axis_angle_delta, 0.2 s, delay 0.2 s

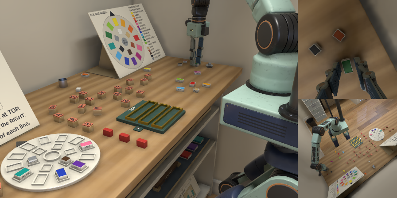R 528 -375 26, 0 0 -100, -8 -100 0, 32. Base. Camera -229 817 435, 61 -69 -40, -75 -66 0

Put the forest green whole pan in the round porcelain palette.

position: 0.0 0.0 -0.1; rotation: 0.07 0.14 -0.99 0.2; gripper: 1.2
base: 0.0 0.0 0.0
